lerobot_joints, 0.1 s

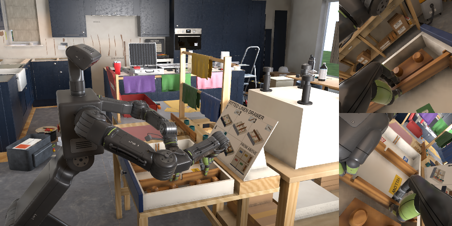R joints 60 40 -52 69 97 -82 -67, 539 -226 64, 0 1 -100, 6 100 1, 2, tips 15 32 124, 17 49 124, 6 49 125, -10 43 56, -22 42 50. L joints 77 -5 -92 77 85 -50 -13, 379 -224 64, 0 0 -100, 6 100 0, 2, tips 16 -37 124, 24 -53 126, 5 -54 125, -10 -43 56, -22 -42 51. Torso joints 371. Base. Camera -82 -1330 717, 36 89 -28, 93 -37 0
{"right_j1.pos": 59.7, "right_j2.pos": 40.0, "right_j3.pos": -51.9, "right_j4.pos": 68.7, "right_j5.pos": 96.6, "right_j6.pos": -81.9, "right_j7.pos": -67.5, "right_grip.pos": 2, "right_thumb_x.pos": 14.7, "right_thumb_y.pos": 31.9, "right_thumb_z.pos": 123.8, "right_index_x.pos": 17.3, "right_index_y.pos": 48.9, "right_index_z.pos": 124.2, "right_middle_x.pos": 6.4, "right_middle_y.pos": 48.6, "right_middle_z.pos": 124.7, "right_ring_x.pos": -10.1, "right_ring_y.pos": 43.3, "right_ring_z.pos": 55.7, "right_little_x.pos": -21.9, "right_little_y.pos": 41.9, "right_little_z.pos": 50.4, "left_j1.pos": 76.9, "left_j2.pos": -5.4, "left_j3.pos": -91.6, "left_j4.pos": 77.4, "left_j5.pos": 85.1, "left_j6.pos": -50.4, "left_j7.pos": -13.1, "left_grip.pos": 2, "left_thumb_x.pos": 15.6, "left_thumb_y.pos": -36.7, "left_thumb_z.pos": 124.3, "left_index_x.pos": 24.2, "left_index_y.pos": -53.3, "left_index_z.pos": 125.8, "left_middle_x.pos": 5.0, "left_middle_y.pos": -53.9, "left_middle_z.pos": 124.9, "left_ring_x.pos": -10.0, "left_ring_y.pos": -43.2, "left_ring_z.pos": 55.8, "left_little_x.pos": -22.0, "left_little_y.pos": -42.0, "left_little_z.pos": 50.8, "t1.pos": 371.3, "forward.pos": 0.0, "left.pos": 0.0, "turn_left.pos": 0.0}

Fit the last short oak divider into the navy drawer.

{"right_j1.pos": 59.0, "right_j2.pos": 39.8, "right_j3.pos": -52.0, "right_j4.pos": 68.3, "right_j5.pos": 96.3, "right_j6.pos": -81.2, "right_j7.pos": -68.0, "right_grip.pos": 0, "right_thumb_x.pos": 18.3, "right_thumb_y.pos": 63.9, "right_thumb_z.pos": 109.8, "right_index_x.pos": 19.3, "right_index_y.pos": 37.0, "right_index_z.pos": 118.6, "right_middle_x.pos": 4.1, "right_middle_y.pos": 32.3, "right_middle_z.pos": 114.3, "right_ring_x.pos": -10.2, "right_ring_y.pos": 43.6, "right_ring_z.pos": 55.6, "right_little_x.pos": -21.2, "right_little_y.pos": 41.1, "right_little_z.pos": 51.1, "left_j1.pos": 76.0, "left_j2.pos": -5.5, "left_j3.pos": -92.0, "left_j4.pos": 76.9, "left_j5.pos": 84.6, "left_j6.pos": -49.9, "left_j7.pos": -13.6, "left_grip.pos": 0, "left_thumb_x.pos": 20.5, "left_thumb_y.pos": -69.4, "left_thumb_z.pos": 108.2, "left_index_x.pos": 18.6, "left_index_y.pos": -33.1, "left_index_z.pos": 115.8, "left_middle_x.pos": 5.5, "left_middle_y.pos": -42.8, "left_middle_z.pos": 119.6, "left_ring_x.pos": -10.2, "left_ring_y.pos": -42.8, "left_ring_z.pos": 55.3, "left_little_x.pos": -21.5, "left_little_y.pos": -41.6, "left_little_z.pos": 51.2, "t1.pos": 371.3, "forward.pos": 0.1, "left.pos": 0.2, "turn_left.pos": 0.0}
